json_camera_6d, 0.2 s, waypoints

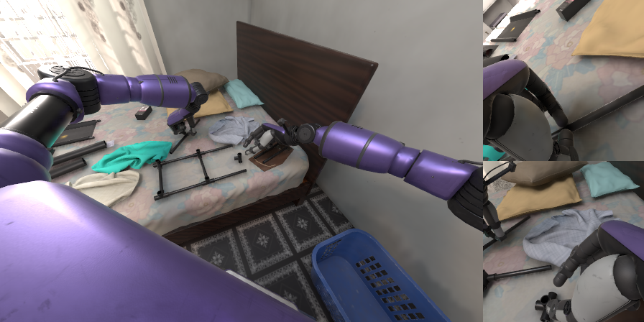R 38 -71 885, -73 53 43, -7 -68 73, 12, tips 26 54 218, 35 108 219, 4 76 130, -17 70 116, -37 68 104. L -366 -175 1078, 1 69 72, 99 11 -11, 0, tips 29 -64 195, 31 -98 197, 12 -78 113, -17 -74 100, -38 -72 91. Camera 671, -1 -69 -72
{"right": {"position": [0.038, -0.071, 0.885], "rotation": [-0.684, -0.501, -0.530, -0.066, -0.681, 0.729], "gripper": 0.012, "thumb": [0.026, 0.054, 0.218], "index": [0.035, 0.108, 0.219], "middle": [0.004, 0.076, 0.130], "ring": [-0.017, 0.070, 0.116], "little": [-0.037, 0.068, 0.104]}, "left": {"position": [-0.366, -0.175, 1.078], "rotation": [0.158, -0.716, 0.680, 0.987, 0.110, -0.115], "gripper": 0.000, "thumb": [0.029, -0.064, 0.195], "index": [0.031, -0.098, 0.197], "middle": [0.012, -0.078, 0.113], "ring": [-0.017, -0.074, 0.100], "little": [-0.038, -0.072, 0.091]}}

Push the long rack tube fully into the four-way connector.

{"right": {"position": [0.038, -0.071, 0.885], "rotation": [-0.684, -0.501, -0.530, -0.065, -0.681, 0.729], "gripper": 0.012, "thumb": [0.026, 0.054, 0.218], "index": [0.034, 0.109, 0.220], "middle": [0.003, 0.076, 0.130], "ring": [-0.017, 0.070, 0.116], "little": [-0.037, 0.068, 0.105]}, "left": {"position": [-0.365, -0.184, 1.070], "rotation": [0.158, -0.715, 0.681, 0.987, 0.109, -0.114], "gripper": 0.000, "thumb": [0.030, -0.066, 0.194], "index": [0.031, -0.095, 0.196], "middle": [0.011, -0.077, 0.113], "ring": [-0.017, -0.075, 0.100], "little": [-0.038, -0.072, 0.091]}}
